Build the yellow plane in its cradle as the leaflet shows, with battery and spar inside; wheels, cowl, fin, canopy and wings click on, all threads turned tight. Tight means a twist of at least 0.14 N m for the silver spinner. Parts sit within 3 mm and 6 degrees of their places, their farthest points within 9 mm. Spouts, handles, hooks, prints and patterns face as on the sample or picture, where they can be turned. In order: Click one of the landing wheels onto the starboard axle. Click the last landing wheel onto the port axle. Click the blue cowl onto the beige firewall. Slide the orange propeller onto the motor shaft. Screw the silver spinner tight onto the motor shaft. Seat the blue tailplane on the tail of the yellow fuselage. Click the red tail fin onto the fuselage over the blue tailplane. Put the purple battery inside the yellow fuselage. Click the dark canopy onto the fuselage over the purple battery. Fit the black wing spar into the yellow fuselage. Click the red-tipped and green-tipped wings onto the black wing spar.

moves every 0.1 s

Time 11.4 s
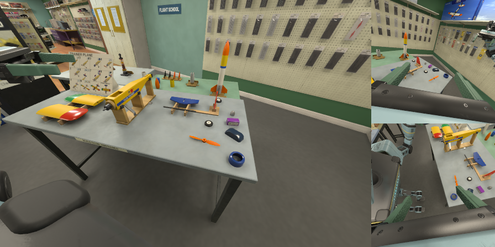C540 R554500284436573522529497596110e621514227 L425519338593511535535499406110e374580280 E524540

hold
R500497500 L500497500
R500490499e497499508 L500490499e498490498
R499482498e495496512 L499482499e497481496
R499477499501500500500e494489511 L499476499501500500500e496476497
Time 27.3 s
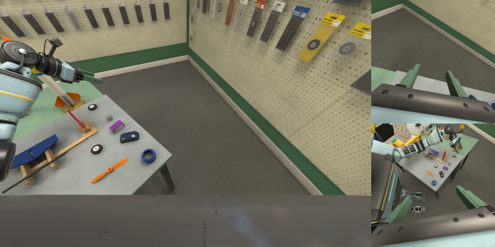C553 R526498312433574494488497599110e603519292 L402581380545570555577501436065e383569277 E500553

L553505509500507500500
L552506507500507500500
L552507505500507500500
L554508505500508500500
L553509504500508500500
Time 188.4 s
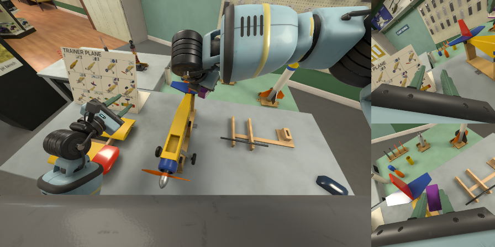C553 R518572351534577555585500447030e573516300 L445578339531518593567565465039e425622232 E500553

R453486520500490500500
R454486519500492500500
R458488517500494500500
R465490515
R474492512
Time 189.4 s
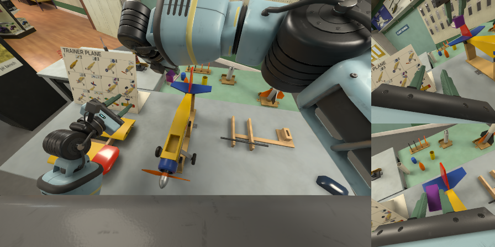C553 R489564363526577559591500459030e545517299 L445578339531518593567565465039e425622232 E500553

hold
R500500500500499500500
B497499501
B489495505
B478489511
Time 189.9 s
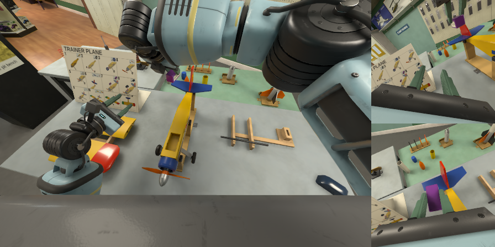C553 R490564363526577558591500459030e546517299 L445578339531518593567565465039e425621232 E500553

B467484517
B458480521
R501498497 B451477524
B446474527
B444472529
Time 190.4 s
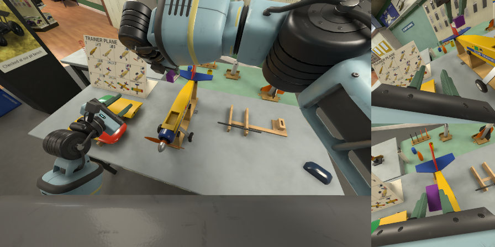C553 R490564363526577559591500459030e546517301 L445578339531518593567565465039e424622236 E500553

B445472528
B447474527
B451477525
B459480521
B468484516
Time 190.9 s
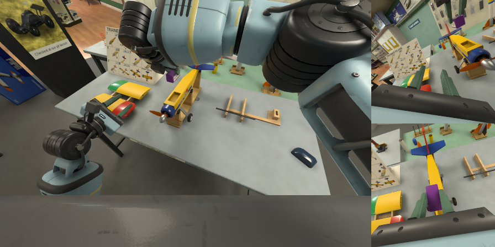C553 R490564363526576559591501459030e546518300 L445577339531518593567565465039e425622233 E500553

B478490511
B489495506
hold
hold
hold
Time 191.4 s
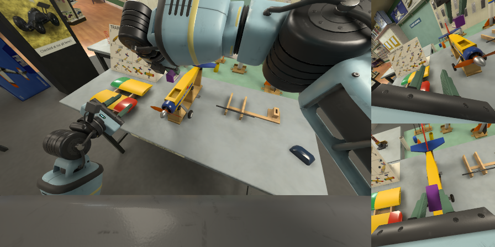C553 R490564363526577559591500459030e546517298 L445578339531518593567565465039e425622231 E500553

hold
hold
hold
hold
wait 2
R500507499
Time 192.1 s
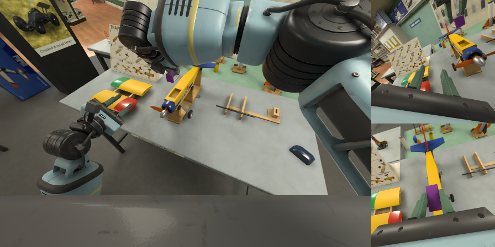C553 R490564363526577559591500459030e546517299 L445578339531518593567565465039e425622232 E500553

R500515499
R500524499
R499529499
R499527498
R500518499
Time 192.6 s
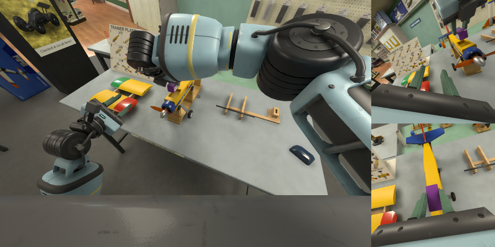C553 R489576363526577559591500459030e546524300 L445578339531518593567565465039e425622232 E500553

R500509499
R500502500500501500500
hold
hold
hold
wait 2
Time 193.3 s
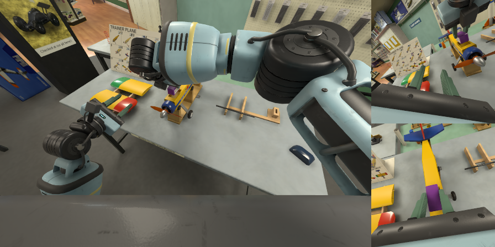C553 R489579362526577559591500459030e545525301 L445578339531518593567565465039e425622232 E500553

R501504500501499500500
R502509501
R503511501
R501511500
R499511500
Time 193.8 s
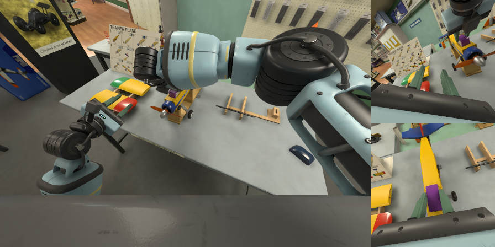C553 R490584363526576559591501459030e547527301 L445578339531518593567565465039e425622232 E500553

R499510500
R500506500
R501503500
hold
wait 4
R500502500500500500514 L495496501499499499500
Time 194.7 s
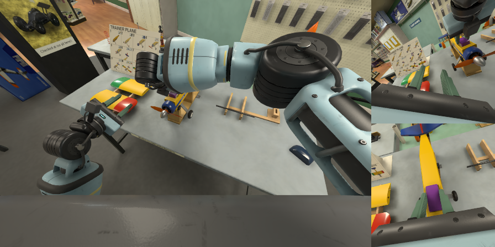C553 R490586363526576559591501460030e546529301 L445578339531518593567565465039e425622232 E500553

L489493501497498498500
L485492503495495496500
R500499499 L483491504493493494500
R499494496 L482490504490491492500
R497488492500500500519 L480490504489489491500
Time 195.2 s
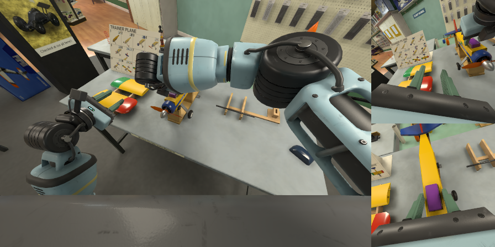C553 R490585362526576559591501460044e546528301 L437573341523526594577554466039e425620241 E500553

R501485489 L480489502488489491500
R509484489500499501500 L480489500488490491500e503489534
R523488490501496501500 L481488497488490491500e497487531
R537494490500493500500 L483488496488489491500e482484527
R546498490500488499500 L483488496489489492500e473482524
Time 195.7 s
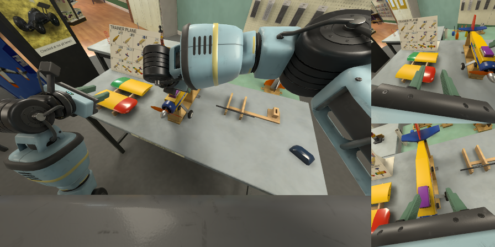C553 R499579356521576561594502465063e560522302 L426567340511544589591532473039e423613258 E500553

R549503490500484499500 L483490497490491492500e473481522
R549505490500482500500e569495488 L484490498491493493500e475481518
R549507491500481500500e568498483 L484489499493494495500e475482513
R548508491500481499500e566502477 L485489500e474485506
R548509490500481499500e564506472 L486491501499499499500e475488501
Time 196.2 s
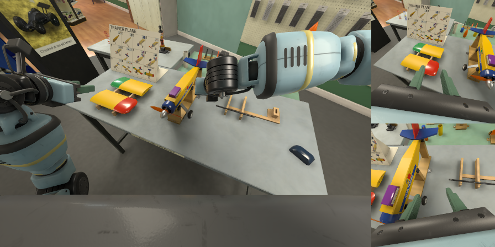C553 R526582351500576565600501499063e598520294 L417561339505555583597519482039e409603266 E500553

R548509490500481499500e562508466 L492495500e484493499
R549509491500482499500e557510461 L498498500
R549510491500482500500e553512457
R549510491499481500500e547512454
R549511490499481499500e540511453
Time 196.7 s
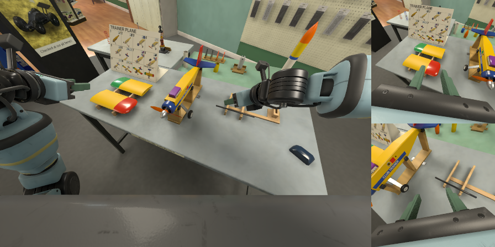C553 R550587345479576562595501531063e628526272 L415560339505555583597518482039e405602266 E500553

R549511491500481499500e532506455 Le501499499
R544511491500482499500e523505461 Le501500501
R539510492500484499500
R537509492500485499500e515517471
R537509492500485499500e511520474
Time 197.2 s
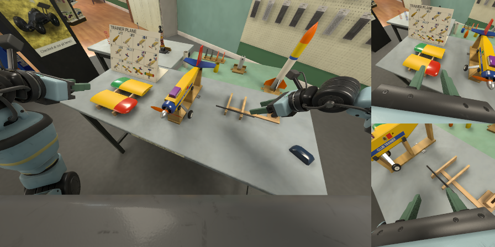C553 R576593340460576551579500562063e642531251 L415560339505555583597518482039e405602266 E500553

R538509491500485499500e509521476
R542509491500484500500e507518479
R547512489499484500500
R547511490500487500500
R542510492501492499500
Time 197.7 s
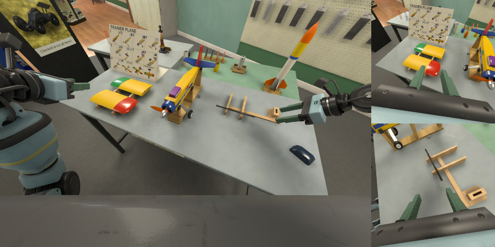C553 R600598335448576538559501581063e645539240 L415560339505555583597518482039e405602266 E500553

R531508494500496499500
R522506496
R512503499
hold
hold
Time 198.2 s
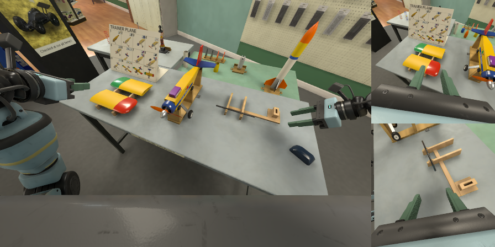C553 R611601333447577536556500583063e646540238 L415560339505555583597518482039e405602266 E500553

hold
hold
R500500500 B501501498
B504505488
B509512472
B513519457
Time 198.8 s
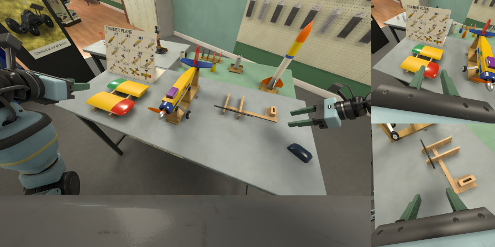C553 R611601333447577536556500583063e645540239 L415559339505555583597518482039e404602267 E500553

B518524445
B521527437
B522529432
B522529432
B521527436
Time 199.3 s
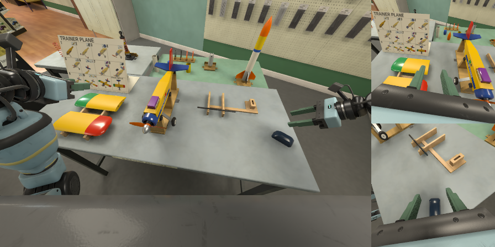C553 R611601333447577536556500583063e646540238 L415560339505555583597518482039e405601266 E500553

B518524444
B514519456
B509512471
B504505487
hold
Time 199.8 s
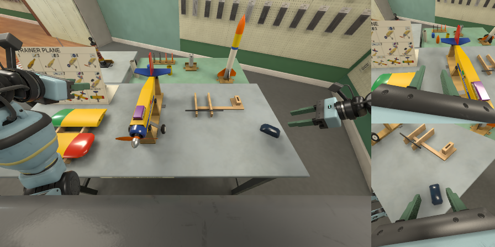C553 R611601333447577536556500583063e646540238 L415560339505555583597518482039e405601266 E500553

hold
hold
hold
hold
hold
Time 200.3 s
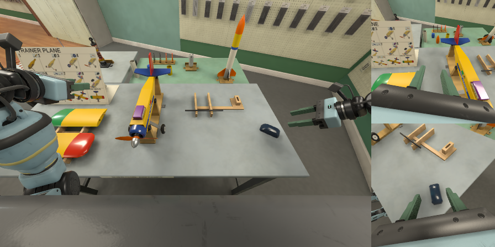C553 R611601333447577536556500583063e646540238 L415560339505555583597518482039e405602266 E500553

R499507501
R498515502
R497524503
R496529504
R496526503
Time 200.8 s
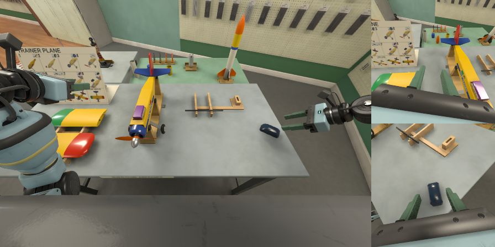C553 R610610335447577536556500583063e645542242 L415560339505555583597518482039e405602266 E500553

R497518502
R498509501
hold
hold
hold
hold
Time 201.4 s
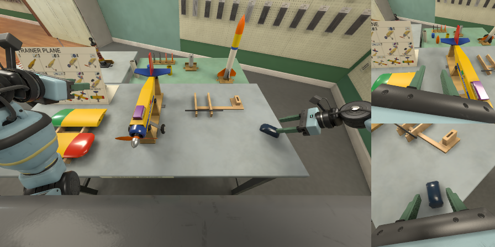C553 R609615335447577536556500583063e644543244 L415560339505555583597518482039e405602266 E500553

R497506502
R494514503
R493521504
R493523504
R495519504
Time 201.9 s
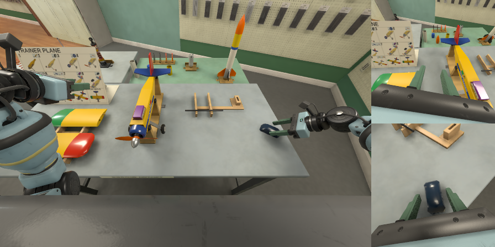C553 R605624337447577536556500583063e643546248 L415560339505555583597518482039e405602266 E500553

R497514503
R498507501
R499502500
hold
R501500500501499500460
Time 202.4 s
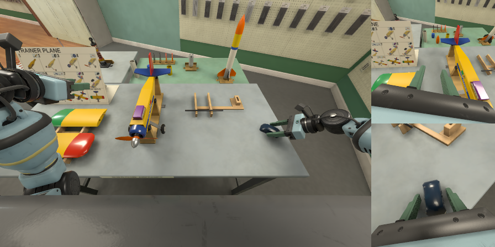C553 R605627337447577536556500583063e642547250 L415560339505555583597518482039e405602266 E500553

R500500500501499500460
R500500500500500500460
R500500500500500500460
R500500500500500500490
R500500500500500500490
R500500500500500500490
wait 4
R499493500
